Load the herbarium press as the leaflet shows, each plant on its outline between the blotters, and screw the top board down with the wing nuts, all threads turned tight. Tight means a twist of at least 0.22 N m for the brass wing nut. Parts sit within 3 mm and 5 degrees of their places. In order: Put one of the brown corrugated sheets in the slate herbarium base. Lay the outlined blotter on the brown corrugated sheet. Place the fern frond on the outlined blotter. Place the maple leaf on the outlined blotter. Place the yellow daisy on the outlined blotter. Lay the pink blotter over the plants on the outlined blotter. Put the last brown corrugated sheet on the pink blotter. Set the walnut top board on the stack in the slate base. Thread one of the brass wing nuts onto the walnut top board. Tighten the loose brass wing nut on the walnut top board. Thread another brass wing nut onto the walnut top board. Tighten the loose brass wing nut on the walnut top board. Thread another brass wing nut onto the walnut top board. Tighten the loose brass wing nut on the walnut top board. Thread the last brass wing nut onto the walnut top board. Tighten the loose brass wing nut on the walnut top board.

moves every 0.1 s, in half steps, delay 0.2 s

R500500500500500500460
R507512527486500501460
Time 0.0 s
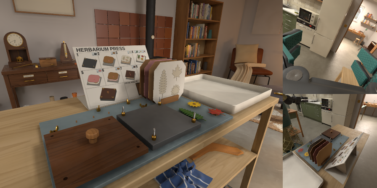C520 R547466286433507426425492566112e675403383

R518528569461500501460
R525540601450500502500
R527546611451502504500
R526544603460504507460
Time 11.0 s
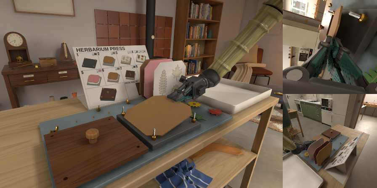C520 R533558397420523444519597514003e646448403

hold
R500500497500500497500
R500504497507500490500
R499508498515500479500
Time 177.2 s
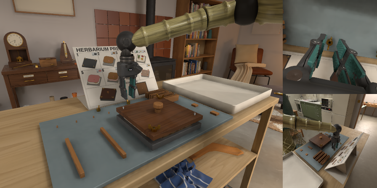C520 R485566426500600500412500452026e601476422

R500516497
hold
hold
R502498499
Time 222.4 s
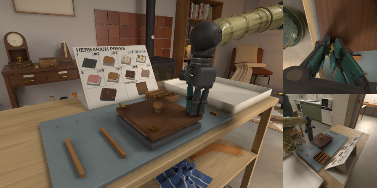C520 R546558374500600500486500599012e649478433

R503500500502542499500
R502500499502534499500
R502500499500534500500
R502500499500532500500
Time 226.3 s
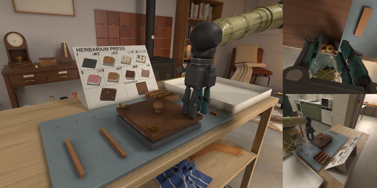C520 R547558374500600500581500558042e649477433

R500498497499402498500
R502500499499402498500
R500500500500402500500
R500500500500402500500e500504500
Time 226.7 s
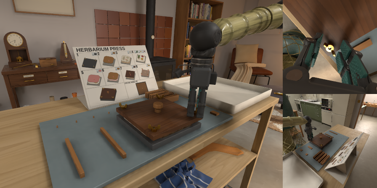C520 R547558374501600500519500598042e649477433

R499498498500402500500
R499500498500404500500
R500500497500402500500
R502500499499402498500e500504500
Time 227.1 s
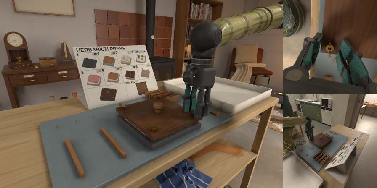C520 R546558374500600500447500585042e649477433

R500498500499402498500
R500500500500402500500
R499500498500402500500
R500498497500402500500e500504500
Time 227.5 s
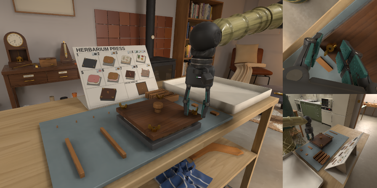C520 R547558374500600500403500526042e648477433

R500498500500402500500
R500500500499404498500
R499500498499402498500
R499500498500402500500e500502500
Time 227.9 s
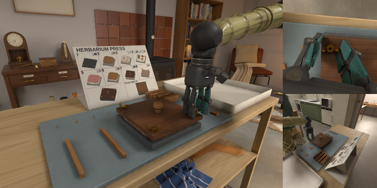C520 R547558374500600500412500453042e649477433

R502498499500404500500
R502498499500404500500
R499500498500402500500e500502500
R499500498499402498500
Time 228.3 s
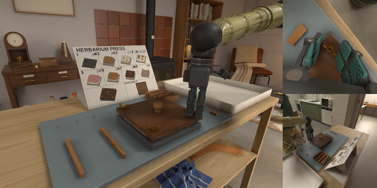C520 R547558374500600500467500405042e649477433

R500500500499414498500
R500498500500452500500
hold
R499498498500498500500
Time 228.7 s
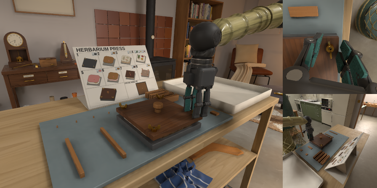C520 R547558374501600500533500406042e648476433

hold
hold
R502500499500506500472
R502500499500510500500
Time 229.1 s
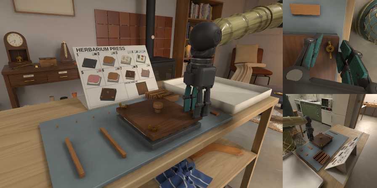C520 R546558374501600500535500406042e648476433

R499500498501520502500
R499498498501536502500
R500498500500564500500e500506500
R500498500500588500500
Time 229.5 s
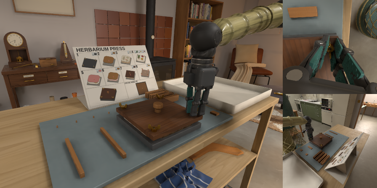C520 R547558374500600500523500403015e648476433

R500500500500598500500
R500500500500600500500
R500500500502600499500e497504500
R500500500502602499500
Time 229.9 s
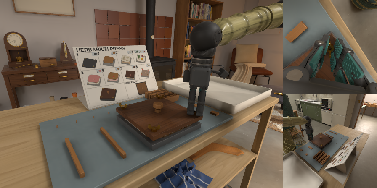C520 R547558374500600500459500409015e649476433

R500500500500602500500
R500500500501600502500
R502500499501600502500e503504500
R502498499500600500500
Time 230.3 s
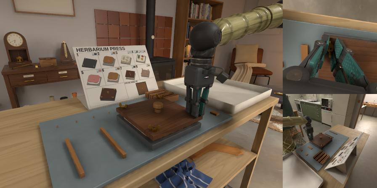C520 R546558374500600500406500465015e648477433

R502500499500600500500
R499500498502600499500e498504501
R500500497500600500500
R499500498500600500500
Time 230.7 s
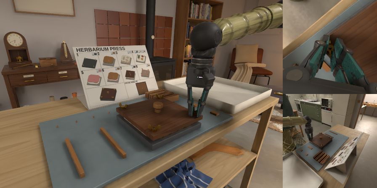C520 R547558374500600500408500540015e649477433

R500498500500602500500
R500498500500600500500e499502498
R500498500501602502500
R500500500503602500500
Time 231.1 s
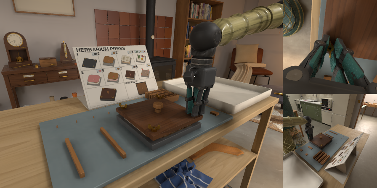C520 R547558374500600500462500592015e649477433

R500500500502594499500e501504502
R499500498500570500500
R500500500500544500500
R500498500500534500500
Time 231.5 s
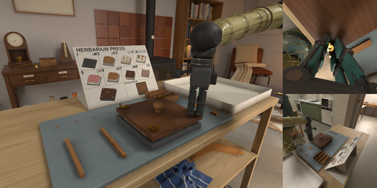C520 R547558374500600500533500594015e649477433

R500498500500532500500
R500498500500532500500
R500500500500534500500
R500500500503554500500
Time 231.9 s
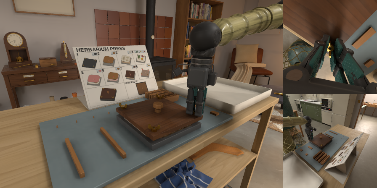C520 R547558374500600500557500582015e649477433

R500500500503580500500e497504500
R502500499500596500500
R502500499500602500500
R502500499500602500500
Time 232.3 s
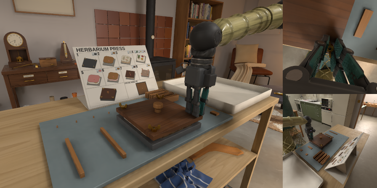C520 R546558374500600500589500546015e649477433

R499498498500600500500e500504500
R500498500502600499500
R500500500502602499500
R500500497500584500500
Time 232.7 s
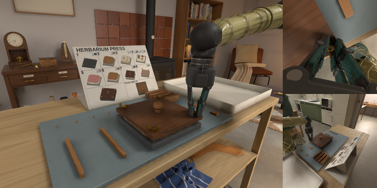C520 R547558374500600500595500470015e649477433

R499500498500546500500
hold
hold
R500498500500458500527e500508500
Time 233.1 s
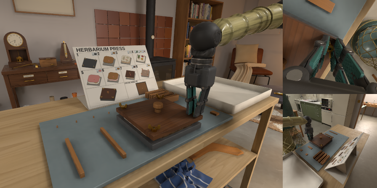C520 R547558374500600500570500428015e649477433

R500498500500416500500
R502500499500400500500
R500500497500400500500
R499498498500402500500e500502500
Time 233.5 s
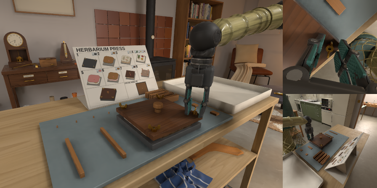C520 R547558374501600500593499463040e649478433

R499498498498400501500
R500500500498402501500
R500500500500400500500
R500500497500402500500e500502500
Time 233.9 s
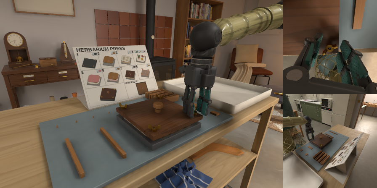C520 R547558374500600500593500537042e649477433

R500498497500402500500
R500500500500400500500
R500500500500400500500e500502500
R499500498499402498500
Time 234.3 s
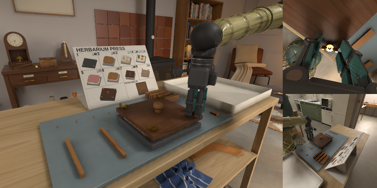C520 R547558374500600500542500591042e649477433

R499498498499402498500
R499498498500402500500e497502500
R502500499500402500500
R502500499500400500500
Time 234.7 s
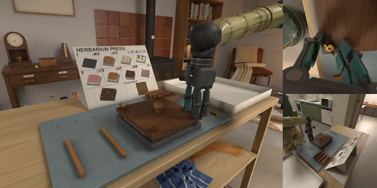C520 R546558374500600500468500595042e648477433

R500498500500400500500
R499500498500402500500e500504500
R499500498500402500500
R500500500499402498500
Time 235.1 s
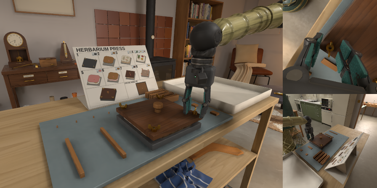C520 R547558374500600500411500546042e649476433

R500498500499400498500
R500498497500402500500e500504500
R500498497500402500500
R500500500500400500500
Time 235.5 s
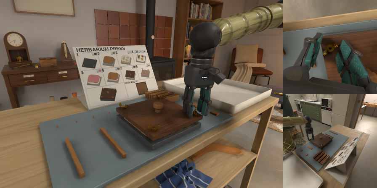C520 R547558374500600500404500472042e648476433

R500500500500402500500
R499500498500402500500e500504500
R499498498500400500500
R500500500499400498500
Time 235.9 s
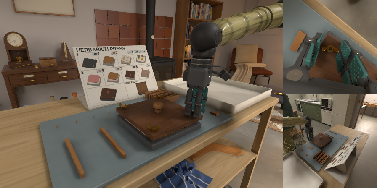C520 R547558374500600500449500414042e649476433

R502500499499402498500
R500498497500414500500e500502500
R499498498500452500500
R500500500500486500500
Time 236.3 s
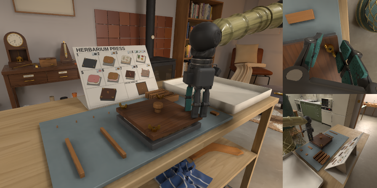C520 R547558374500600500522500402042e648476433

hold
hold
R499498498500504500473
R499500498500510500500
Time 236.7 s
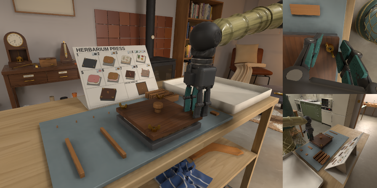C520 R547558374500600500535500406042e649477433

R500500500500522500500
R500500500500536500500
R500500500500562500500
R500498500501588502497
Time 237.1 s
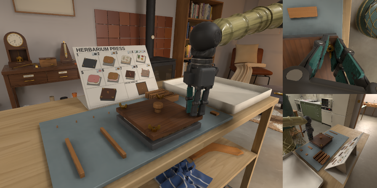C520 R547558374500600500523500403015e649477433

R500498500503600500500e500502500
R500498500502602499500
R500498500500602500500
R500498500500600500500e500504500
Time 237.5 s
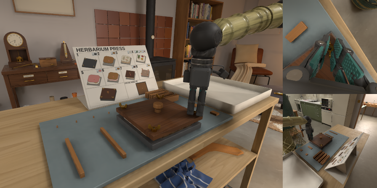C520 R547558374500600500458500409013e649476433

R500498500500600500500
R500500500501600502500
R500500500503602500500
R500500500502600499500e501502502
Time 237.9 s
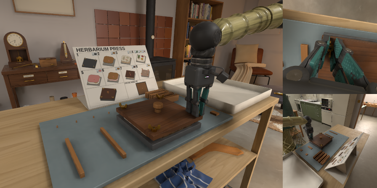C520 R547558374500600500407500464013e649477433

R500500500500602500500
R500500500500602500500
R500500500500586500500e500504500
R500500500501560502500
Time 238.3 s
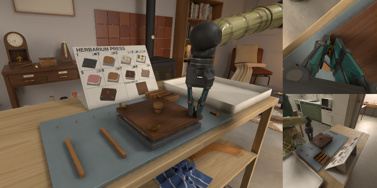C520 R547558374500600500408500540013e648477433

R500500500501542502500
R500500500500534500500
R500500500502532499500
R500500500502532499500
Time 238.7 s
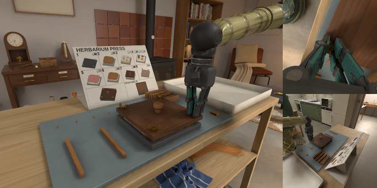C520 R547558374500600500435500576013e649477433

R500500500500536500500
R500500500500560500500
R500500500501588502500e499506498
R500500500503600500500
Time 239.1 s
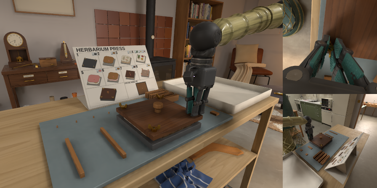C520 R547558374500600500459500591013e649477433

R500500500502600499500
R500500500500600500500
R500500500501602502500e503506500
R502498499500600500500
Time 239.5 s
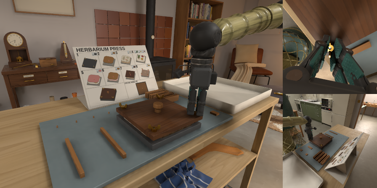C520 R546558374500600500532500595013e648477433

R502498499500600500500
R500498500502600499500
R500498500502600499500e501504502
R500500500500602500500
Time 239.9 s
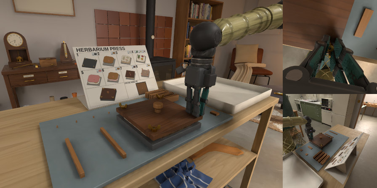C520 R547558374500600500589500545013e649477433

R502500499500600500500
R500500500502600499500
R500500500502600499500e497502500
R500500500503584500500
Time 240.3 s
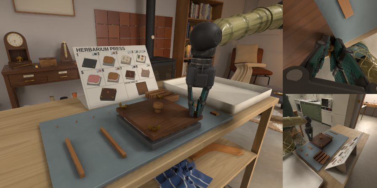C520 R547558374500600499595500470013e649478433

R500500500501546502500
R500500500500514500500
hold
hold
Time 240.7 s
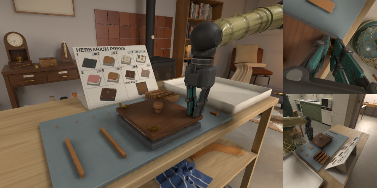C520 R547558374500600500570500428013e649478433

R500498500500456500529
R500498500500414500500
R500500500500402500500e500500500
R500500497500400500500
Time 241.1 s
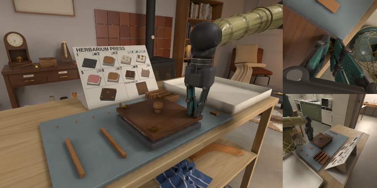C520 R547558374500600500584500445019e649477433

R500500497500400500500e497504500
R499498498500400500500
R500500500500402500500
R500498500500402500500
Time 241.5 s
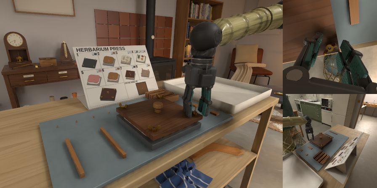C520 R547558374500600500598500519042e649477433

R499498498500402500500e500504500
R500500497500400500500
R502500499499402498500
R500498500500402500500
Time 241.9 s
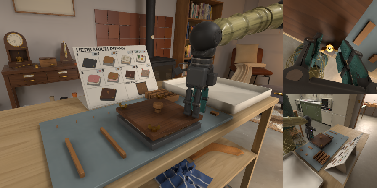C520 R547558374500600500558500581042e649477433

R499500498500400500500e497504500
R499500498500400500500
R500500500499402498500
R500498500499402498500
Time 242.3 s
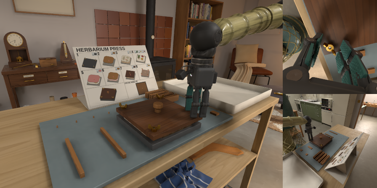C520 R547558374500600500486500599042e649477433

R500498497500402500500e503502500
R500500497500400500500
R500500500500400500500
R500498500500400500500
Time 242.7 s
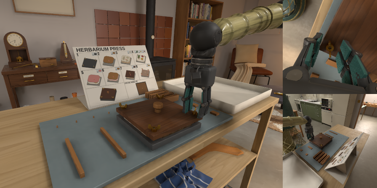C520 R547558374500600500422500562042e648477433

R499500498499402498500e501502502
R499500498499402498500
R500500500500402500500
R500498500500400500500e500502500
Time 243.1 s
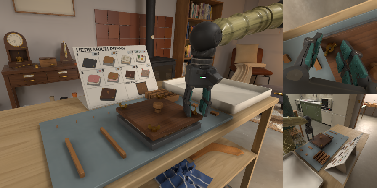C520 R547558374500600500400500491042e648477433

R500498497500402500500
R500500497500402500500
R500500500499402498500
R500498500499400498500e500502500
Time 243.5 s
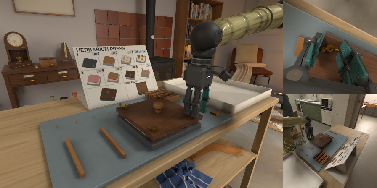C520 R547558374500600500434500425042e649477433

R499498498500400500500
R499500498500400500500
R499500498500414500500
R502500499500452500500
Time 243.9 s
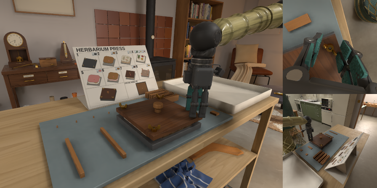C520 R547558374500600500505500400042e648477433

R502498499e500508500
hold
hold
R499500498500504500472
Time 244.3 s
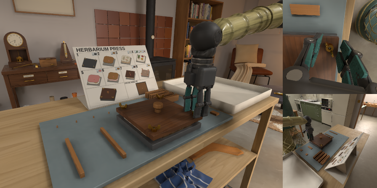C520 R547558374500600500535500406042e648477433

R499500498500510500500
R500500500500522500500
R500500500500536500500
R500500500500562500500
